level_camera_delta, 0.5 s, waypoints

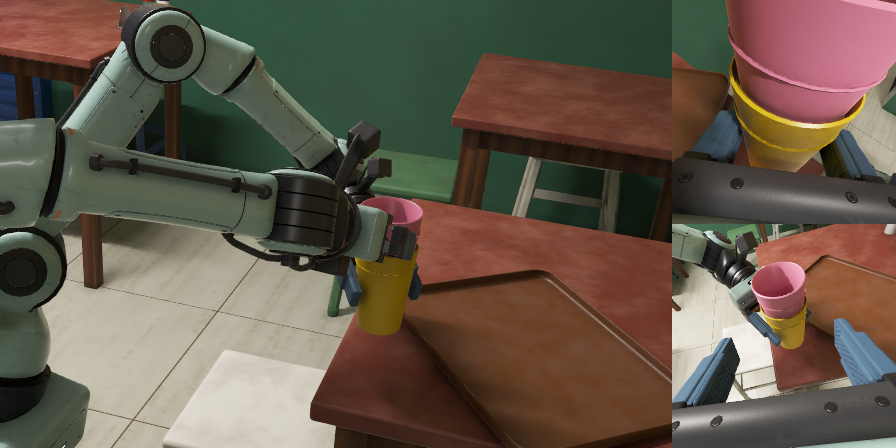R 59 419 855, 31 48 82, 94 -1 -35, 94. L 102 543 963, 29 36 -89, -95 0 -32, 70. Camera 682, 3 43 90, 100 -8 0

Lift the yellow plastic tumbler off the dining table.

R505504512501499500500 L492500479500507500476
